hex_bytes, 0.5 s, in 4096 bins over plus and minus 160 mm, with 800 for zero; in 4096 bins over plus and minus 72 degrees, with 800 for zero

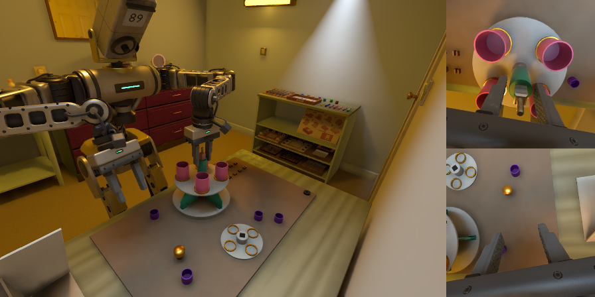R -211 360 440, 36 90 -24, -56 0 -83, 52. L -49 367 630, 0 100 -1, -71 0 -71, 40. Base. Camera 547, 3 46 89, 100 -6 0

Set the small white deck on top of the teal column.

B3B4EEAF586786273486D7C36E63A5800864800A28800800800
